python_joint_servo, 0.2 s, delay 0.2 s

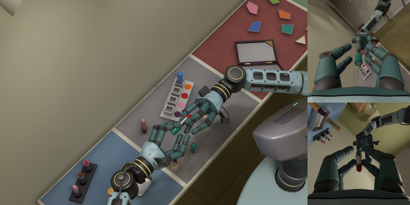R joints 18 55 -34 114 142 -51 -131, 397 -54 982, 0 100 0, -71 0 71, 21, tips 19 -18 131, 19 18 131, -19 13 130, -19 -13 130. L joints 57 59 -78 118 -12 32 123, 396 -6 1010, 0 -100 0, -71 0 -71, 31, tips 19 24 131, 19 -24 131, -19 -24 131, -19 24 131. Torso joints 650. Base. Camera -62 527 2288, 38 -37 -85, -74 -67 -4
right.servo_j([0.313, 0.953, -0.601, 1.995, 2.474, -0.887, -2.281])
right.gripper.move(0.021)
right.move_thumb(0.019, -0.018, 0.131)
right.move_index(0.019, 0.018, 0.131)
right.move_middle(-0.019, 0.013, 0.130)
right.move_ring(-0.019, -0.013, 0.130)
left.servo_j([1.001, 1.031, -1.354, 2.057, -0.207, 0.561, 2.146])
left.gripper.move(0.031)
left.move_thumb(0.019, 0.024, 0.131)
left.move_index(0.019, -0.024, 0.131)
left.move_middle(-0.019, -0.024, 0.131)
left.move_ring(-0.019, 0.024, 0.131)
torso.move(0.650)
base.move(0.000, 0.000, 0.000)

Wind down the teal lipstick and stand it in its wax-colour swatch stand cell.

right.servo_j([0.313, 0.953, -0.602, 1.994, 2.474, -0.887, -2.279])
right.move_middle(-0.019, -0.002, 0.123)
right.move_ring(-0.019, 0.003, 0.123)
left.servo_j([1.002, 1.032, -1.355, 2.059, -0.207, 0.560, 2.147])
left.gripper.move(0.020)
left.move_thumb(0.019, 0.019, 0.131)
left.move_index(0.019, -0.018, 0.131)
left.move_middle(-0.019, -0.007, 0.128)
left.move_ring(-0.019, 0.007, 0.128)
